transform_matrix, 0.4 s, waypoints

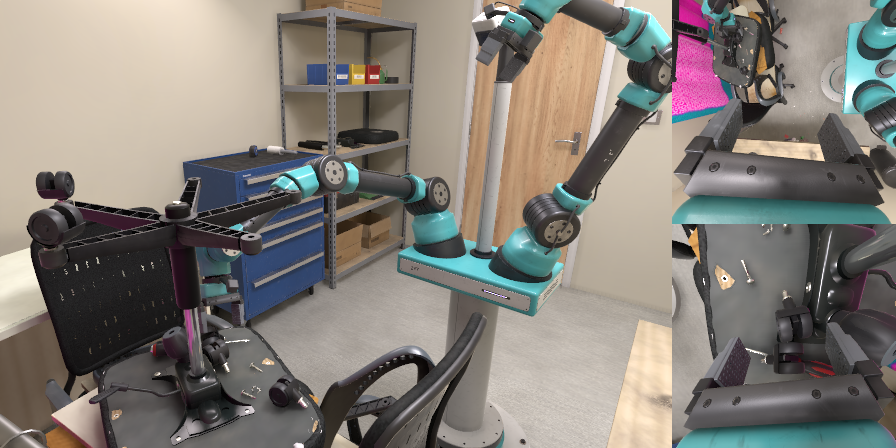R 844 -312 831, 21 33 -92, 98 -5 21, 94. L 332 118 1438, 24 -45 -86, -91 20 -36, 94. Camera 1364 525 1415, -71 -62 -32, -66 76 0
right matrix: -0.025 0.977 0.213 0.844 0.942 -0.049 0.332 -0.312 0.334 0.208 -0.919 0.831; gripper: 0.094
left matrix: -0.336 -0.912 0.236 0.332 -0.868 0.203 -0.453 0.118 0.365 -0.357 -0.860 1.438; gripper: 0.094

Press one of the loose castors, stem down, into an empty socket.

right matrix: -0.012 0.979 0.202 0.848 0.950 -0.052 0.307 -0.311 0.311 0.196 -0.930 0.826; gripper: 0.061
left matrix: -0.337 -0.912 0.236 0.332 -0.868 0.203 -0.453 0.118 0.365 -0.357 -0.860 1.438
